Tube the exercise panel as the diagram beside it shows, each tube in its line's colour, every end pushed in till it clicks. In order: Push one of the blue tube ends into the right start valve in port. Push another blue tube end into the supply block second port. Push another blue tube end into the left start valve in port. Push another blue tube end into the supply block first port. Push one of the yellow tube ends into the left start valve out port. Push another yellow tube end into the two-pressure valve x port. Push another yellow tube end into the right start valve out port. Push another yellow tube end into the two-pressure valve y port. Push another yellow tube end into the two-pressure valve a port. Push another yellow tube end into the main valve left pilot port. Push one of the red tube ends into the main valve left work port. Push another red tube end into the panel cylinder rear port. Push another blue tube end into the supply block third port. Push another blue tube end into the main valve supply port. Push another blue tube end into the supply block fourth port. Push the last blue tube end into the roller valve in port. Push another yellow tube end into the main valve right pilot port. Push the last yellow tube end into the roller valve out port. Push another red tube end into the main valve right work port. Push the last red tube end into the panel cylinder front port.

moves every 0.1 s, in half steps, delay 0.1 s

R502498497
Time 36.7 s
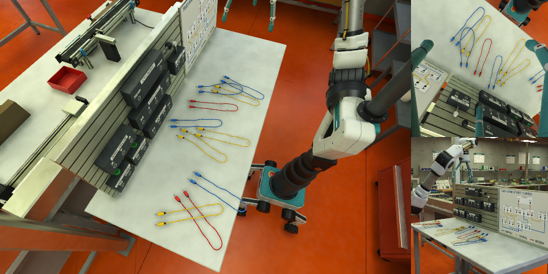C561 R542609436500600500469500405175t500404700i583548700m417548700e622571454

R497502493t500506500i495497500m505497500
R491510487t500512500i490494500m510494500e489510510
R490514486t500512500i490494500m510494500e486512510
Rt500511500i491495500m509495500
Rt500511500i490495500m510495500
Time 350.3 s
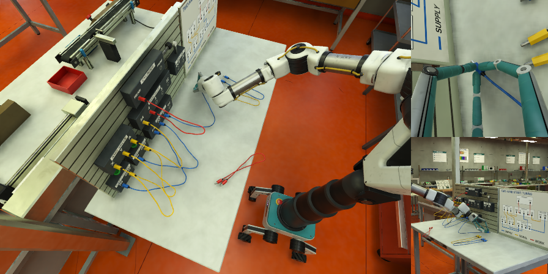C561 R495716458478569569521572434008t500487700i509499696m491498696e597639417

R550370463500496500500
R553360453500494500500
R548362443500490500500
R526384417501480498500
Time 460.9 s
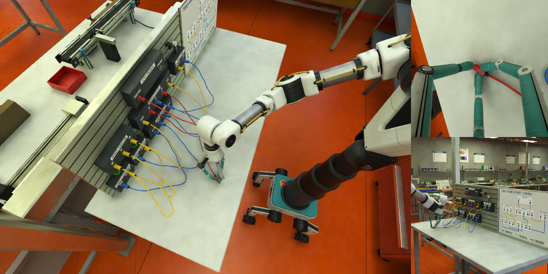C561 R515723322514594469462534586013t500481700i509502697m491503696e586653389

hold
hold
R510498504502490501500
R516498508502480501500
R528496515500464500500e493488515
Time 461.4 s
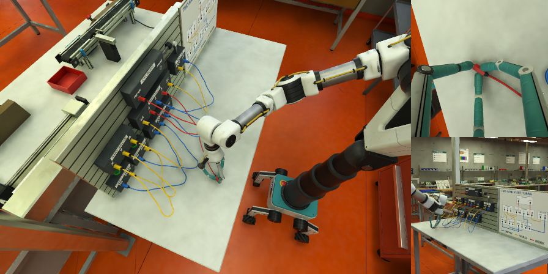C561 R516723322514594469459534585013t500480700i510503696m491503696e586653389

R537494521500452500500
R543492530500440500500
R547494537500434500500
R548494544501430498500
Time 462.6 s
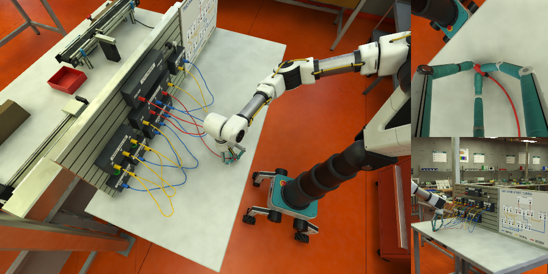C561 R535722347533594500406533500013t500480700i509504696m491503696e585647402

R511498557503430488500e476452504
R504498553506430483500e467440484
R501500550508432479500e468444472
R498498548513432480500e467444462
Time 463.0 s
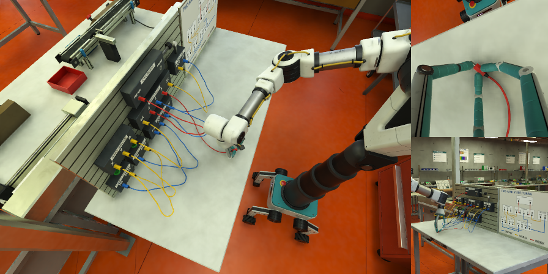C561 R537722358537592516416540463013t500480700i509504696m491503696e581639405

R497500546515434481500e472452458
R496498540515432484500e476460459
R495500535517432485500e479460458
R494500532519432486500e482468460
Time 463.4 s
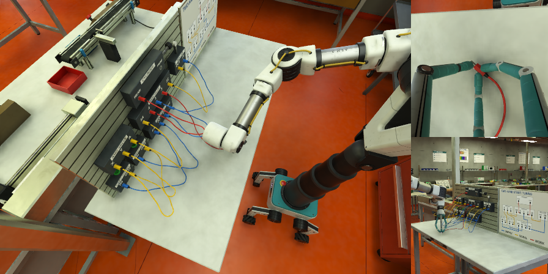C561 R537722368536585538441552438013t500480700i509504696m491503696e576630399

R493500529521434490500
R494502525521434490500
R494504520521434492500
R497506512520440494500
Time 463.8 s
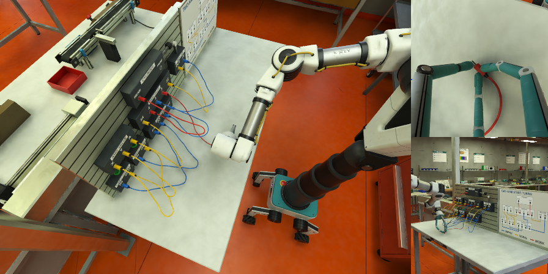C561 R534722374523577559473563428013t500480700i509504696m491503696e574626394

R497504508518450497500
R498504506513464499500
R500504504510474499500
R501502503504484500500
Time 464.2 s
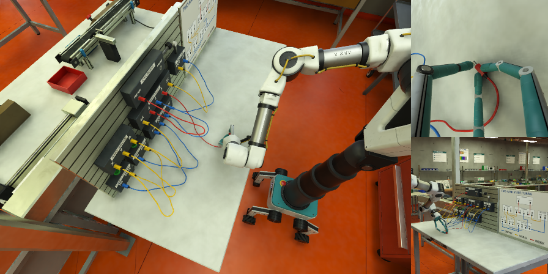C561 R533722377506571570495571429013t500480700i509504696m491503696e573625392

hold
hold
hold
Rt500507500i484492494m516494494
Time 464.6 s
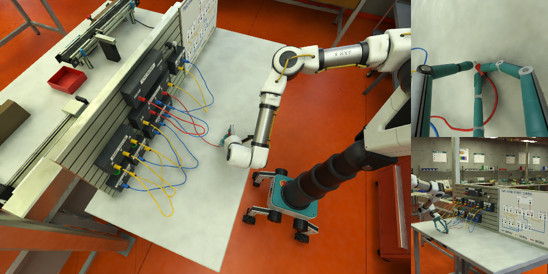C561 R532722377502570571498571430013t500480700i509503696m491502696e573625393

Ri481491491m520492491
Rt500505500
Ri481496492m520497492
Rt500503499
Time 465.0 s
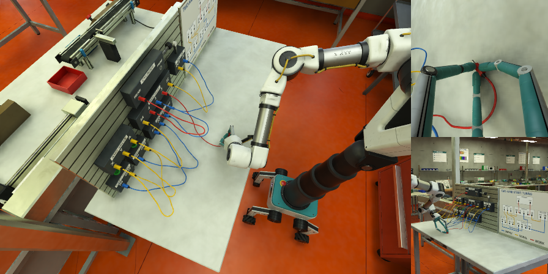C561 R532723378502570571498571430009t500485700i508500695m491498696e573625393

Rt500505499
Rt500506499
hold
hold
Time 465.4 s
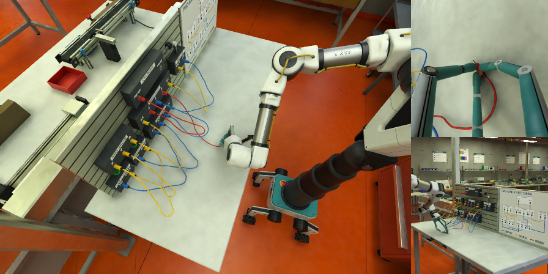C561 R532723378502570571498571430008t500487700i508501696m491499696e573625393

hold
R500484496
R502466494e493476500
R501436498500494500500
R500412507500488500500
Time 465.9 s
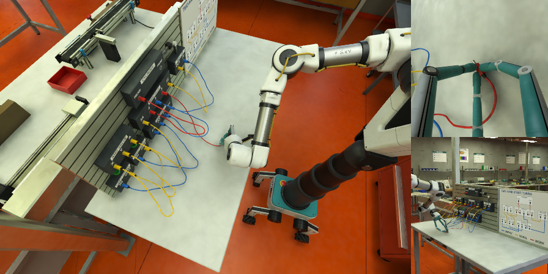C561 R532720377502570571498571430007t500488700i508501696m491499696e573624393

R496386521500478500500
R489368533501470498500e495374553
R471364538503460499500
R452366538503454499500e511362554
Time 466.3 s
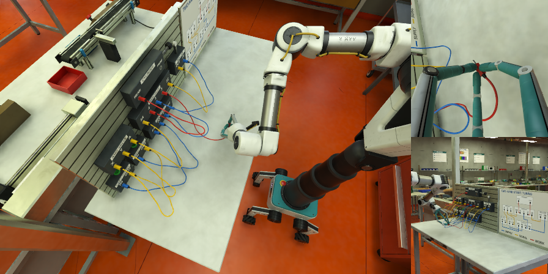C561 R530701381492570571508571430007t500488700i508501696m491499696e572610401

R431378537501448498500e521390561
R416384535501444498500e527408565
R408390534500442500500e535426575
R405392534502440501500
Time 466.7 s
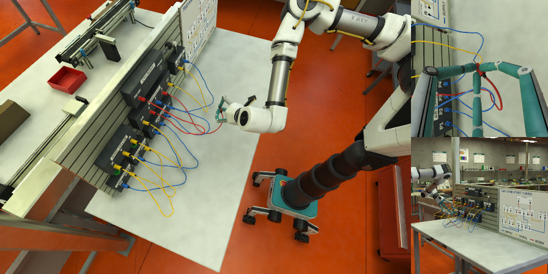C561 R517680388471570565529571436007t500488700i508501696m491499696e575589411

R404392536502440501500
R404392536502438501500
R404392536500438500500
R403392538499438502500
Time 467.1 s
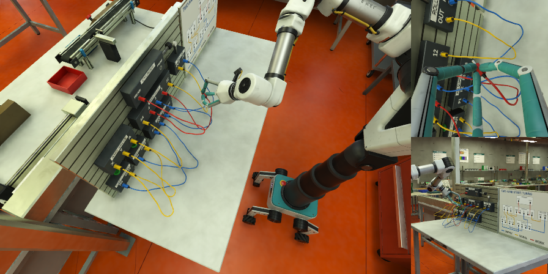C561 R499663393450570551549572451007t500488700i508501696m491499696e582577424

R398394537499442502500e555458563
R397404539499446502500e546470551
R401426537502460501500e526482526
R411454531502474501500
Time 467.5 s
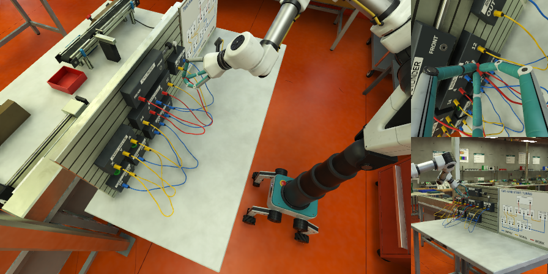C561 R481646399436570532563571469007t500488700i508501696m491499696e592570434

R431478523
R451492514
R474496507499498502500
hold
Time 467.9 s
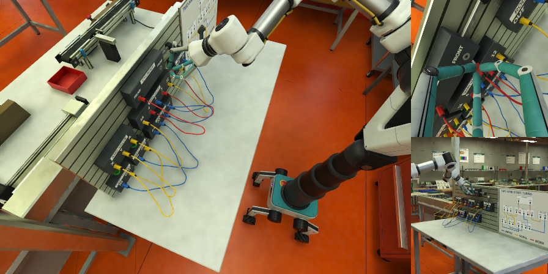C561 R469642403434570527565571474007t500488700i508501696m491499696e591570434

R498496499
hold
hold
hold
hold
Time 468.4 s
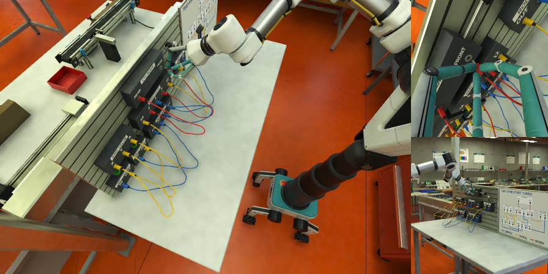C561 R468642404434570527565572474007t500488700i508501696m491499696e591570434

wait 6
R492496505499482497500
R485496512497468493500
R480496516497470493500
R482498510
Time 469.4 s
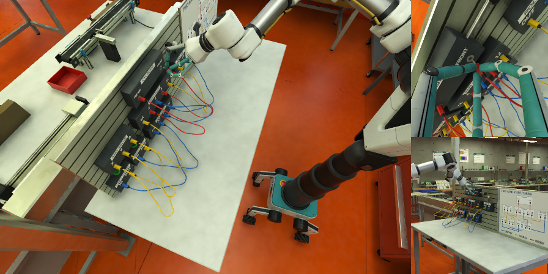C561 R466642405433572519569570481007t500488700i508501696m491499696e592571436

R487498501
R493498496500498500500
Rt500498500
Rt500497500
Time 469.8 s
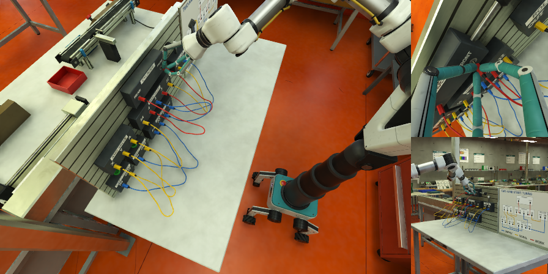C561 R464642406433572515571569484007t500488700i508502696m491500696e593571437

Rt500496500
hold
Rt500500499
R499496497t500502500
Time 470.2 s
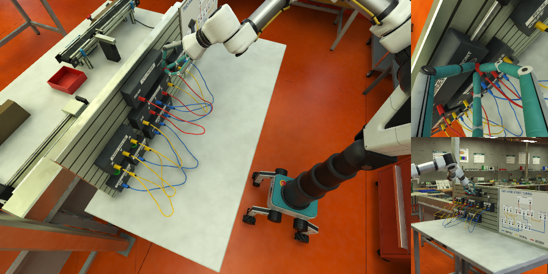C561 R464642406433572515571569484010t500484700i508502696m491499696e593572437

R496494500
R490494501
R489494502
R489494502
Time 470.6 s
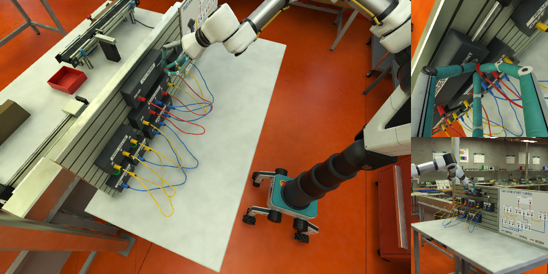C561 R463642406433573515571569484008t500486700i508503696m491500696e592572437

hold
hold
hold
hold
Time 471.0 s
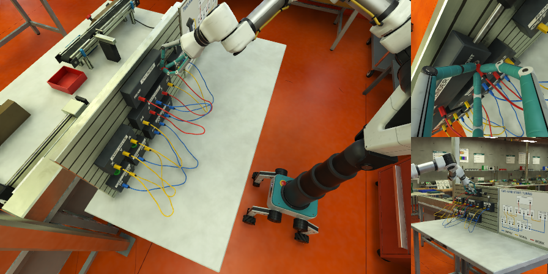C561 R463642406433573515571569484009t500486700i508504696m490501696e592572436

R501500498503502507500i486494494m516496494
R504502498504504512500i495498498m505499498
R508508495510508530500t500499500i501500500m499500500
R510514495515512547500t500498500i501501500m499501500
R515520491520514565500t500498500i502501500m499501500
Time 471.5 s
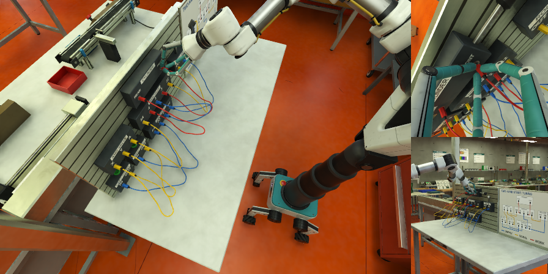C561 R463642406429568518566573484010t500486700i508504696m489501696e593573438

R515524488522516573500
R514524485520514572500
R511520486518512566500
R510514488513508546500i499500500m502503500e479570484
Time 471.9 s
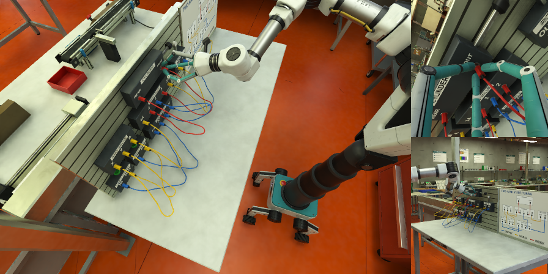C561 R463643407412535532533594490014t500484700i510504696m487499696e591589441

Rm502504500
R504500493504502512500
hold
Ri497500499
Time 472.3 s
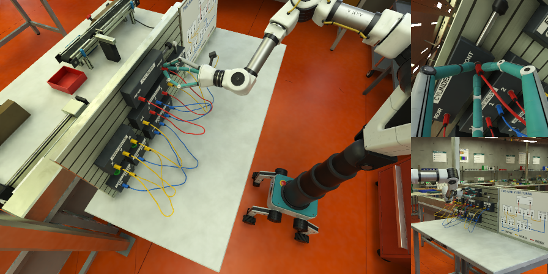C561 R464643406408514537513599495015t500484700i511505696m487503697e589597439

R502498497500500500500m503501500
Rt500505500i505504503m497507503
hold
R502498497t500505500m497504502
